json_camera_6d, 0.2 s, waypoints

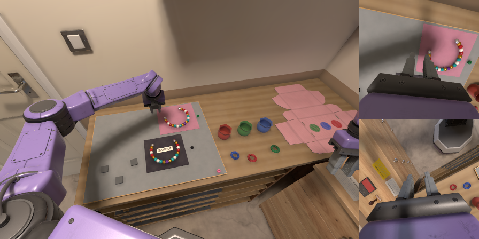R 473 148 488, 1 86 51, -98 -9 17, 30. L -119 -51 821, -5 45 89, 98 -15 12, 24. Base. Head 18 51. Camera 1514, 0 -64 -77
{"right": {"position": [0.473, 0.148, 0.488], "rotation": [-0.187, 0.499, -0.846, -0.982, -0.086, 0.167], "gripper": 0.030}, "left": {"position": [-0.119, -0.051, 0.821], "rotation": [-0.186, -0.883, 0.431, 0.982, -0.147, 0.123], "gripper": 0.024}, "base": [0.000, 0.000, 0.000], "head": [0.322, 0.883]}

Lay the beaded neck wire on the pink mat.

{"right": {"position": [0.473, 0.148, 0.488], "rotation": [-0.187, 0.499, -0.846, -0.982, -0.086, 0.167], "gripper": 0.030}, "left": {"position": [-0.128, -0.054, 0.807], "rotation": [-0.184, -0.880, 0.437, 0.982, -0.142, 0.128], "gripper": 0.024}, "base": [0.000, 0.000, 0.000], "head": [0.319, 0.884]}
